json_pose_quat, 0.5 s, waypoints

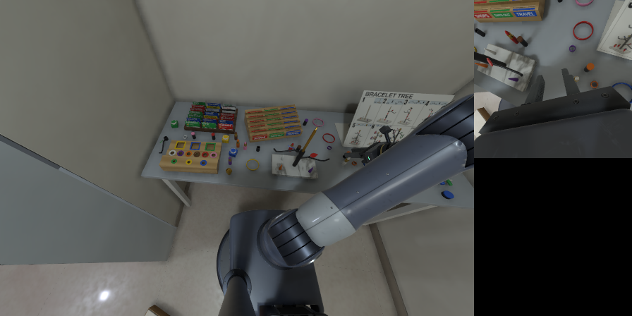R 416 -378 144, 53 30 -80, 49 -87 0, 38. Base. Camera 10 151 742, 54 -1 -84, -1 -100 0
{"arm": {"position": [0.416, -0.378, 0.144], "rotation": [0.080, -0.917, -0.242, -0.308], "gripper": 0.038}, "base": [0.000, 0.000, 0.000]}

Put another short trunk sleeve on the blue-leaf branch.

{"arm": {"position": [0.416, -0.551, 0.108], "rotation": [-0.011, -0.948, 0.031, -0.317]}}
